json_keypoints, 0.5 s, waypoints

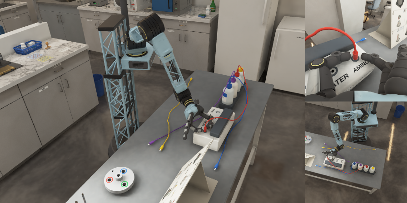R 571 -586 95, 51 -78 -36, -84 -54 -2, 26, tips 0 -26 158, 30 120 161, 0 23 160, -30 119 162. Base. Camera 534 -1726 1039, -18 82 -55, 98 18 -6
{"arm": {"points": [510.2, -491.7, 137.7, 590.7, -573.3, 95.5, 551.8, -598.1, 94.4], "thumb": [0.0, -26.4, 157.5], "index": [30.3, 120.0, 160.9], "middle": [0.0, 23.1, 160.0], "ring": [-30.3, 118.9, 161.7]}, "base": [0.0, 0.0, 0.000]}

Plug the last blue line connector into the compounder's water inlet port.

{"arm": {"points": [446.9, -409.3, 167.7, 529.9, -485.5, 119.5, 489.7, -514.3, 121.4], "thumb": [0.0, -27.9, 157.6], "index": [30.3, 125.0, 157.3], "middle": [0.0, 25.4, 160.2], "ring": [-30.3, 123.9, 157.3]}}
